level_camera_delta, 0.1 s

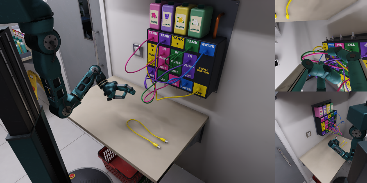R -47 618 881, 96 26 -10, 25 -65 71, 37, tips 0 29 106, 22 13 153, -22 13 153. Base. Camera 1713, -1 56 83, 100 2 0

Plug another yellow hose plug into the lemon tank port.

R517557468524527512500t500500499i500500500m500500500 B500500500
